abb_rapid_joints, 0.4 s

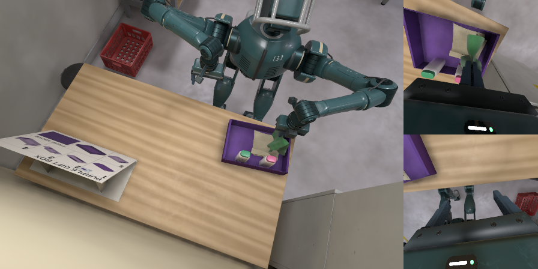R joints 147 52 -111 124 -51 92 61, 310 -193 1014, 5 1 -100, 9 -100 -1, 99. L joints 132 40 -110 103 -58 91 -116, 417 169 993, 0 0 -100, -11 99 0, 3. Torso joints 248. Base. Camera 853 -87 1883, -34 -6 -94, -31 95 5
T_ROB_R: MoveAbsJ [147.1,52.5,-111.3,124.2,-50.9,91.8,61.1], vmax, fine, tool0;
T_ROB_R: g_MoveTo 98.8;
T_ROB_L: MoveAbsJ [131.7,39.8,-110.4,102.9,-58.2,91.2,-116.3], vmax, fine, tool0;
T_ROB_L: g_MoveTo 3.0;
Set_torso [247.8];
Set_base [0.0,0.0,0.0];

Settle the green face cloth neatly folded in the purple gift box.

T_ROB_L: MoveAbsJ [133.6,38.3,-109.6,101.2,-56.0,92.5,-110.3], vmax, fine, tool0;
T_ROB_L: g_MoveTo 0.2;
